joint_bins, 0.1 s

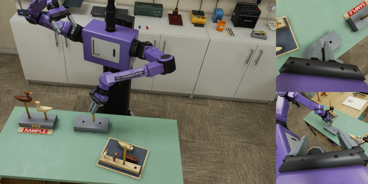R joints 149 78 92 124 116 88 -25, 311 -153 1283, 34 73 -59, 90 -44 -2, 94. L joints 118 44 61 116 64 60 32, 535 99 940, 46 -24 -86, -47 -88 -1, 11. Torso joints 695. Base. Camera 1422 572 2015, -72 -18 -67, -32 94 9

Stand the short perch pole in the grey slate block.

128 128 128 128 128 128 128 255 125 118 130 122 127 127 132 0 128 128 128 128
